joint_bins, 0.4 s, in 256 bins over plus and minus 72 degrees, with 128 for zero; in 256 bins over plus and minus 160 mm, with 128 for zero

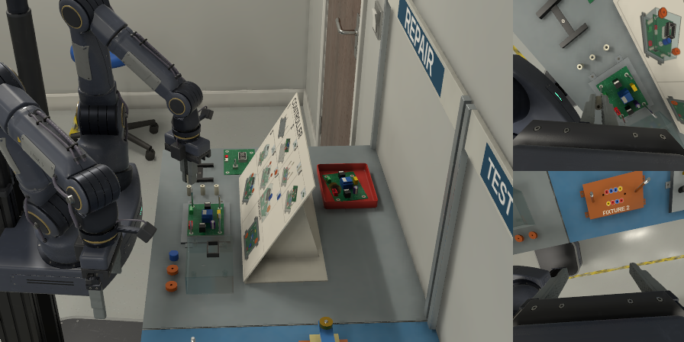R joints 30 -8 -13 96 -17 78 -41, 251 -498 1065, 0 0 -100, 0 -100 0, 110. L joints -85 34 -59 119 13 53 76, 315 42 950, 0 1 -100, 84 -54 0, 10. Torso joints 481. Base. Camera 596 -1493 2002, -6 83 -55, 100 7 0

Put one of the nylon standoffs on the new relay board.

128 128 128 128 128 128 128 255 129 130 129 127 131 127 131 0 128 128 128 128
